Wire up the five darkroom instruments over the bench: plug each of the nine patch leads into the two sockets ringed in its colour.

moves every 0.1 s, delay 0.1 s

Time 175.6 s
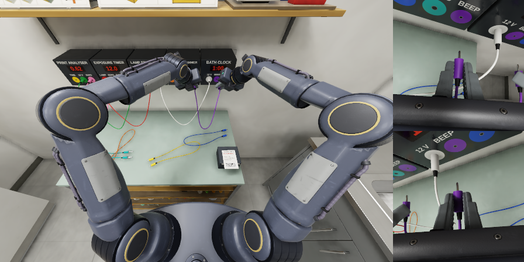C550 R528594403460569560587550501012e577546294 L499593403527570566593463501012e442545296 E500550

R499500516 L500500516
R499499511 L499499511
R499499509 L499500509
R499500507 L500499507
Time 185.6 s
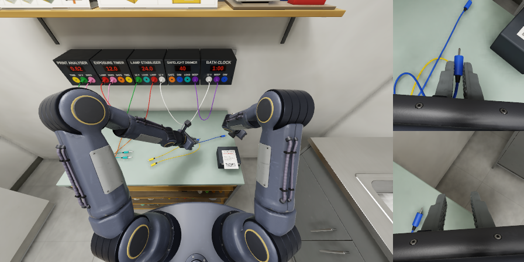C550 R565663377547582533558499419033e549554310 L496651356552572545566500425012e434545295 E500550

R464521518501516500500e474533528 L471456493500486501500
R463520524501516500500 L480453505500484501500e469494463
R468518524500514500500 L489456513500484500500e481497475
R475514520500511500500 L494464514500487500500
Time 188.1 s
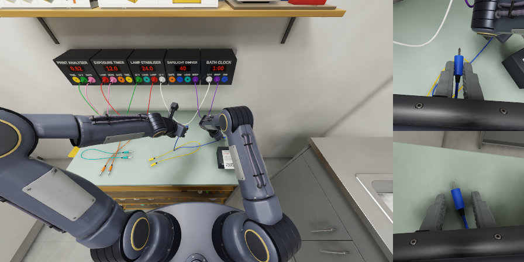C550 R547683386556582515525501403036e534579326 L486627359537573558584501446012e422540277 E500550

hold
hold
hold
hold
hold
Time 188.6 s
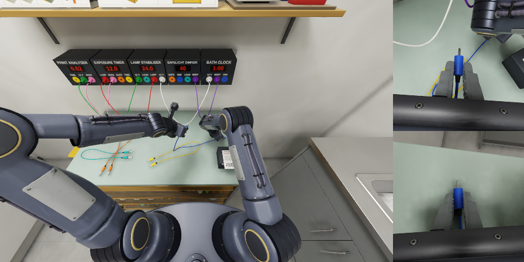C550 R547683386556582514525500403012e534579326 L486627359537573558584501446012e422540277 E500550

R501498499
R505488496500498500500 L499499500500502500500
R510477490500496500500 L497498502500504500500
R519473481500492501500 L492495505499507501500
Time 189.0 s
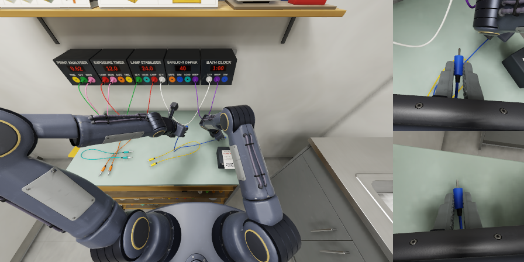C550 R549679384555582516527500404012e536574323 L486627360538573557583501444012e420541277 E500550

R526474474500488501500 L490492507499508501500
R525467476500484500500 L491489508
R517459484500482500500e526459469 L496488506499500500500
R511451491500481500500 L499488504499496501500
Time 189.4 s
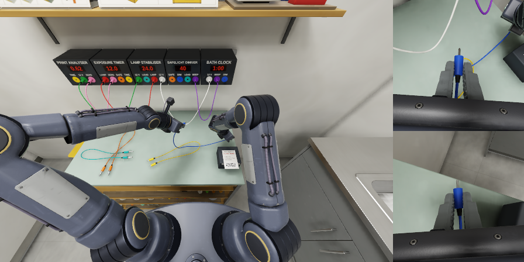C550 R558665376550582528547501412012e544557312 L482623363541574553579500439012e413545278 E500550

R509448495499481500500 L500487504499493501500
R505448499499481500500 L500487503499491501500
R504445500500481500500 L500487503499490501500
R502445501500482500500 L501487503499490501500
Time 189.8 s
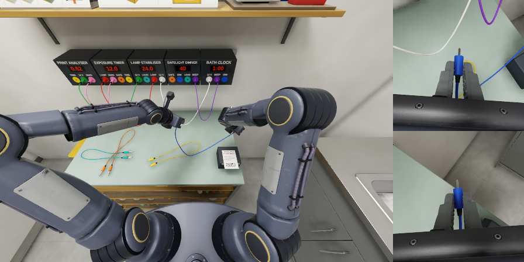C550 R561643375540582540570501429012e557543296 L482618365534576556586500448012e417542276 E500550

R500445501500482500500 L501487504499489501500
R497446503500482500500 L501485506498488501500
R494446503500482500500 L502483507498487501500
R487447503500483500500 L502480509498485501500
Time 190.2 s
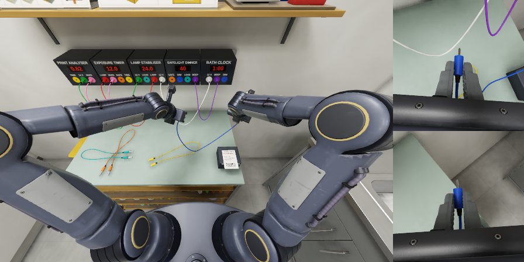C550 R559621376528582549586501449012e568537282 L483612368523578559593500464012e421540277 E500550

R481449504500484500500 L502478512498483501500
R474456505500487500500 L503475516498482501500
R468463508500490500500 L503474520498481500500
R464470513499489500500 L500473526498482500500
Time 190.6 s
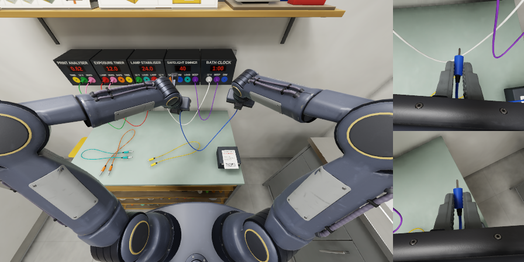C550 R549602379518583553594501466012e569536278 L484603375507580560599500489012e427540283 E500550

R466474519499486500500 L496474532498485500500
R477480526500483500500 L493479535497491500500
R490487530501482500500 L490486533
R497492527501484500500 L489491528499500500500
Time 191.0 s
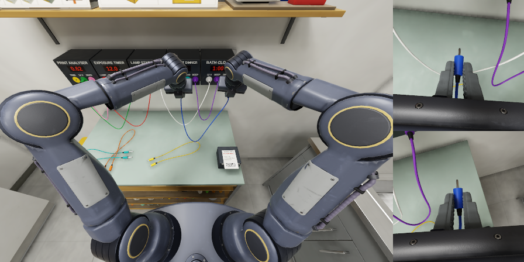C550 R539594389506583555599500488012e567539285 L481594388499582557600500503012e433544293 E500550

R500495521501487500500 L490494522499502500500
R500497511500492500500 L495497512
R500498504
hold
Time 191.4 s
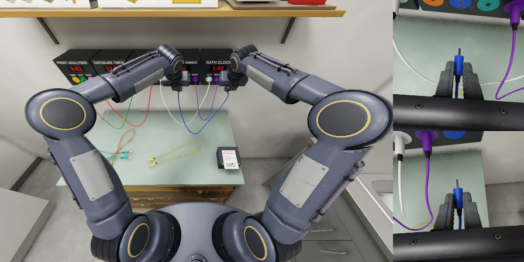C550 R539593395499583556600501501012e568541289 L479593394500583556600500501012e434546297 E500550

hold
hold
hold
R499500498
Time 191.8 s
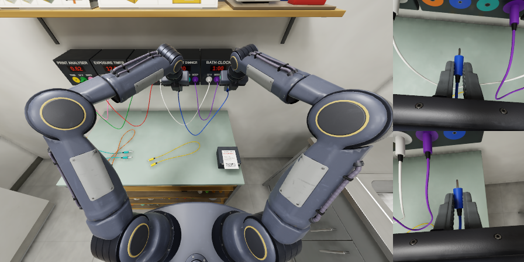C550 R539593395499583556600500501012e568541289 L479593394500583556600500501012e434546297 E500550

hold
R499499498
hold
hold
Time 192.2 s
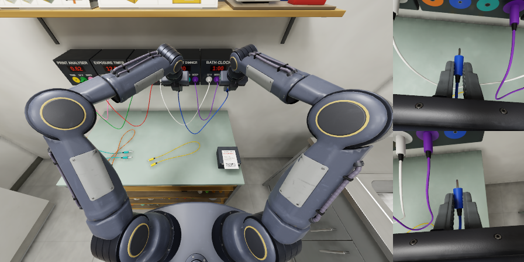C550 R539593395499583556600500501012e568541289 L479593394500583556600500501012e434546297 E500550

hold
hold
hold
hold
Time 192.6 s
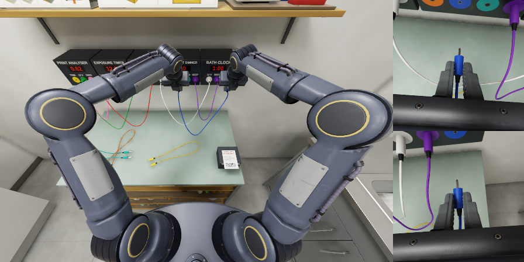C550 R539593395499583556600500501012e568541289 L479593394500583556600500501012e434546297 E500550

hold
hold
R501500508501500500500 L499499508504500500500
R501500518 L497500517508500500500
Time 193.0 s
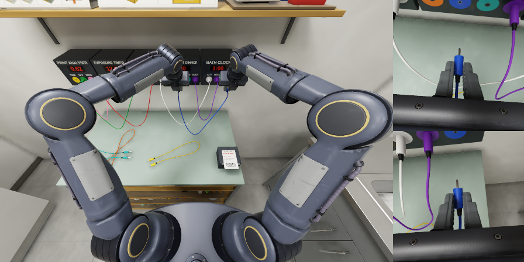C550 R539593396499583556600500501012e568541290 L478593396500582558600500501012e434546297 E500550

R502501526501500500500 L497501525511500500500
R501501527502500500500 L497500526511500500500e501507510
R501500521 L498499520
R500499514 L499499513
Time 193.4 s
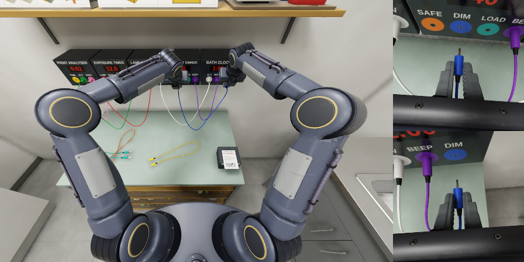C550 R539594407499582557600500501012e565546298 L477593406499574568600500501012e434549300 E500550

R500498509 L500498508501500500500
R500499507 L500499507
R500499508 L500499508
R500500509 L500500510
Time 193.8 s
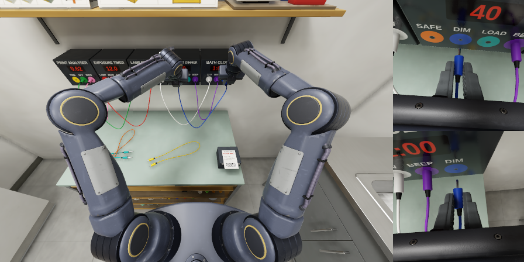C550 R539593411499582557600500501012e564548302 L477593410499573568600500501012e436550303 E500550

R500499510 L500499511
R500499511 L500499511
R499499511 L500499510
R500499511 L500499511
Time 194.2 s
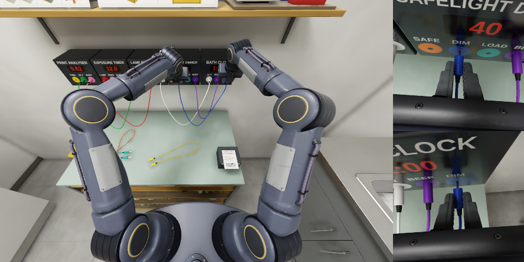C550 R539593416499582557600501501012e562552307 L477593414499574568600500501012e438553307 E500550

R500499512 L500499513
R500499513 L500499514
R500499511 L500500511
L499500511
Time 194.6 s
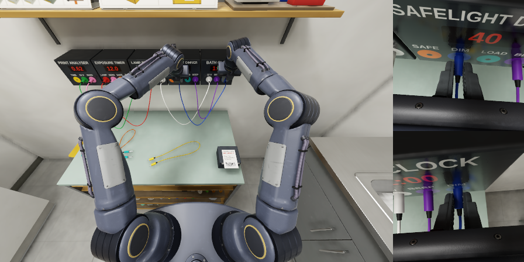C550 R539593419499583556600500501012e559555313 L477593418499575566600500501012e440556312 E500550

hold
hold
R500499503 L500500504
R500499498 L500499499
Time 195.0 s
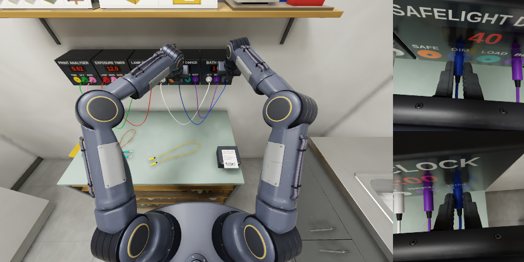C550 R539593419499583556600500501012e560555312 L477593417499575567600500501012e440555311 E500550

R500499497 L500499497
R500499497
hold
hold
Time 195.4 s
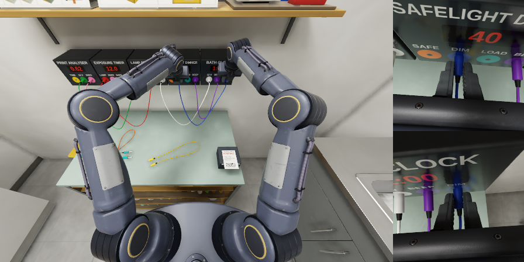C550 R539593417499582557600500501012e561553308 L477593416499573568600500501012e438554308 E500550

hold
hold
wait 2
R500499497500500500518 L500499498500500500518
hold
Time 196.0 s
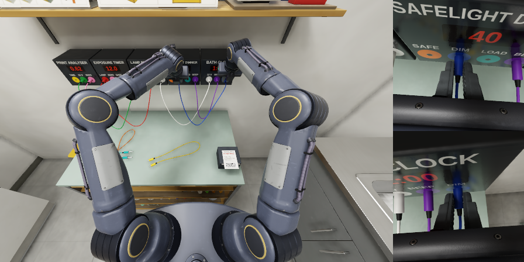C550 R539593417499582558600500501012e561552307 L477593415499573568600500501012e438554307 E500550

hold
hold
R500499496 L499499496
R500496485 L499496485
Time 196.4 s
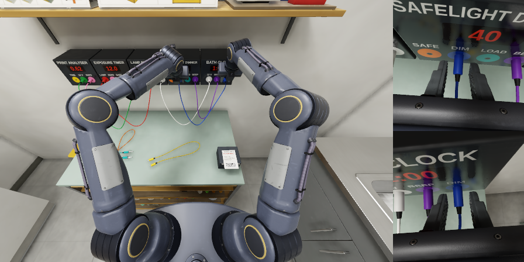C550 R539593416499582558600500501030e561552307 L477593415499573568600500501030e438553307 E500550

R500492471 L499492471
R500489457500499500500 L498489456500499500500
R500490451e518479462 L494490449500497500500e484479465
R500497453500497500500 L485496449499493500500
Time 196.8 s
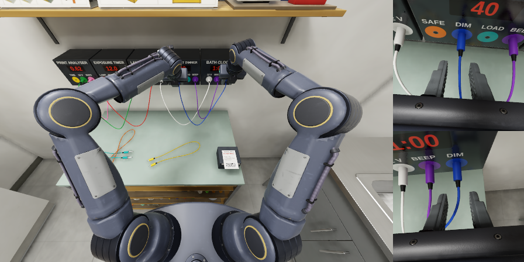C550 R539590401499582558600500502030e567543293 L476589399498573568600500503030e433545294 E500550

R499505458499494500500 L475504452498489500500
R499512464499492500500 L467510455498485500500
R498514468500491500503 L464513458498484500503
R499517470500490500500 L461516460498482500500
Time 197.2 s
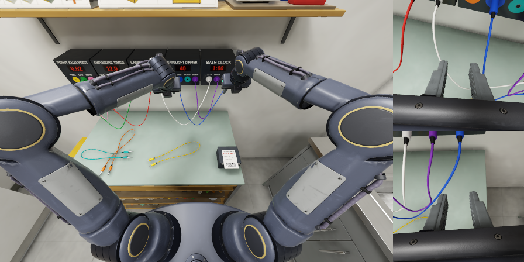C550 R539594386493582557599500512030e574538280 L464593381486574565598500522030e428539279 E500550

R499518473499490500500 L459517462498482499500
R497520475499489500500 L457519463498481499500
R493521476500488500500 L459519465498481500500
R487526474500486500500 L459521464498481500500
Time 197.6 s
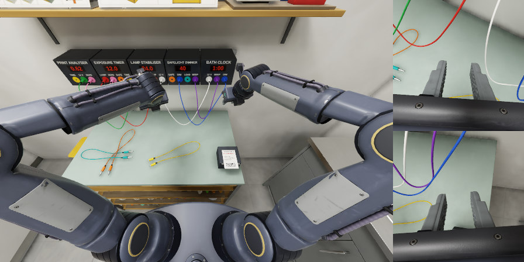C550 R538602376484582555596500527033e578537273 L447600366470576558588500547033e425536268 E500550

R479529473500484500500 L461521464498481499500
R472530474500483500500 L466520467498483499500
R467531476500482500500 L471519470498484499500
R462531477499481500500 L476518473499486499500
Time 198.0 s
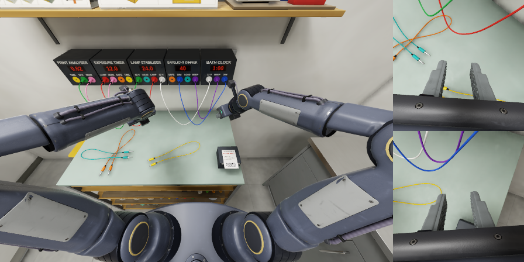C550 R527615366472582550587500549033e579537272 L433609352458578547574500567033e423535260 E500550

R460530478499480500500 L480516475499487499500
R457530479500480501500 L483515477499489500500
R457529481500481501500 L486514480499490500500
R454529481500481500500 L489514481499491499500
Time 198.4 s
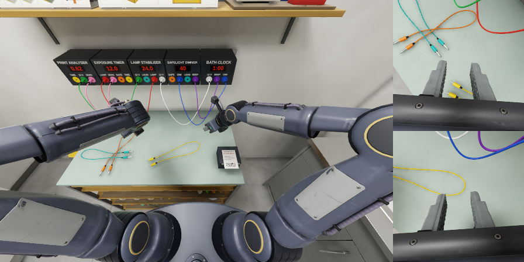C550 R510628357459582540570501572033e578540282 L425616343451578538562500579033e423535257 E500550

R453529482500481500500 L491513483499492499500
R453528483500482500500 L492512484499493500500
R454526484500482500500 L494511485500494500500
R454526484500482500500 L495510486500494499500
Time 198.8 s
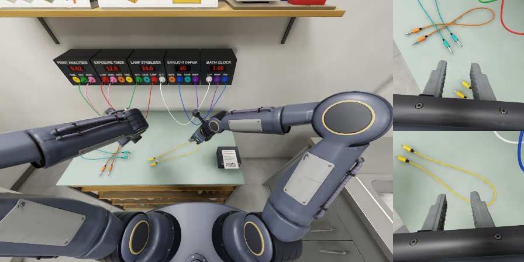C550 R490640350450582527548500588033e571546297 L422621337448579533553500585033e423535257 E500550

R454526485500482501500 L496510487500494499500
R453526486500482501500 L497511487499494500500
R454526486500482500500 L497511486499494500500
R454527486501482500500 L497511485500494499500
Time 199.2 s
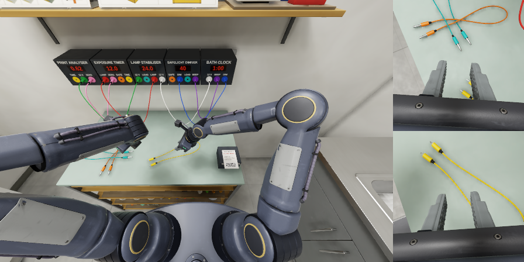C550 R471651344444582513524501597033e561556312 L420626331446580527546500589033e423535257 E500550

R454526486501482500500 L497512485500493499500
R454526488500481500500 L498513485500493500500
R454526489500481500500 L499514484499493500500
R456526491500481501500 L500514483500492499500
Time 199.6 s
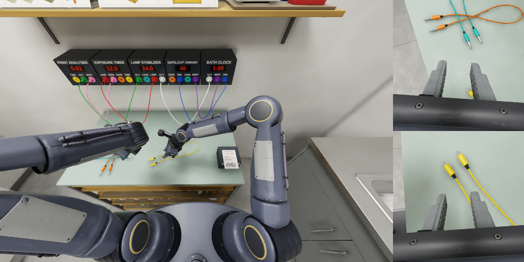C550 R451662339443582498497501600033e548571324 L419632325444580522537500593033e423536259 E500550

R459524494500481501500 L501516481500491499500
R465522503500481500500 L505520478500489499500
R474518512501483500500 L510523476499487499500
R486512519501486500500 L513524476499487499500
